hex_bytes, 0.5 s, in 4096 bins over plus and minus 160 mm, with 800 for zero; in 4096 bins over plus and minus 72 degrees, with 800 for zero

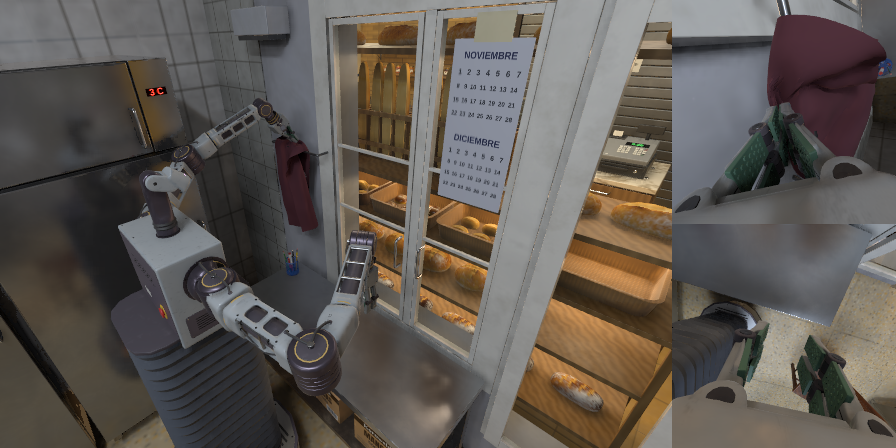R 56 789 859, 0 100 0, 70 0 -72, 49. L -237 472 1716, 47 75 47, -54 66 -52, 2. Camera 1944, -2 50 87, 100 4 0

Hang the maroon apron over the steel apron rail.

8008008008008008008EF7FC8578527E78047FFF57
